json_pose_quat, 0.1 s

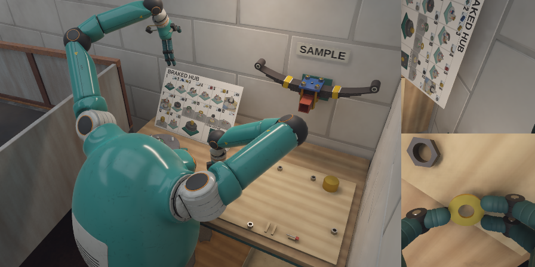R 317 -45 29, 1 -1 -100, -58 -82 0, 29, tips 0 -26 129, 12 20 130, -12 20 131. L 517 355 440, 48 10 -87, 76 44 48, 126, tips 0 86 138, 12 -85 140, -12 -86 139. Base. Camera -404 -648 1010, 57 55 -61, 67 -74 -4
{"right": {"position": [0.317, -0.045, 0.029], "rotation": [0.002, 0.953, -0.304, 0.005], "gripper": 0.029, "thumb": [0.000, -0.026, 0.129], "index": [0.012, 0.020, 0.130], "middle": [-0.012, 0.020, 0.131]}, "left": {"position": [0.517, 0.355, 0.440], "rotation": [0.188, 0.500, 0.827, 0.173], "gripper": 0.126, "thumb": [0.000, 0.086, 0.138], "index": [0.012, -0.085, 0.140], "middle": [-0.012, -0.086, 0.139]}, "base": [0.000, 0.000, 0.000]}

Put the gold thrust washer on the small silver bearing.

{"right": {"position": [0.309, 0.000, 0.054], "rotation": [0.002, 0.957, -0.292, 0.005], "gripper": 0.015, "thumb": [0.000, -0.023, 0.128], "index": [0.012, 0.018, 0.130], "middle": [-0.012, 0.017, 0.130]}, "left": {"position": [0.518, 0.356, 0.438], "thumb": [0.000, 0.087, 0.139], "index": [0.012, -0.084, 0.140], "middle": [-0.012, -0.086, 0.140]}}
